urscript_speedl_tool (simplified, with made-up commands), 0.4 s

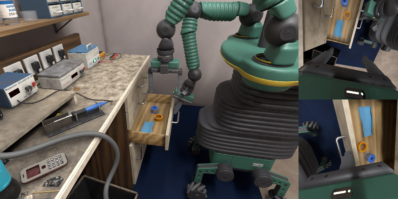R 145 634 906, -34 94 6, -92 -34 18, 0. L 61 390 717, 1 100 0, 98 -1 -18, 110. Base. Camera 713, -1 52 86, 100 2 0

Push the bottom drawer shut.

right: speedl(in_tool([0.001, 0.135, 0.056, -0.51, -0.01, 0.00]), a=5)
right: rq_move(254)
left: speedl(in_tool([0.000, 0.000, 0.000, 0.00, 0.00, 0.00]), a=5)
left: rq_move(0)
set_base([0.000, 0.000, 0.000])
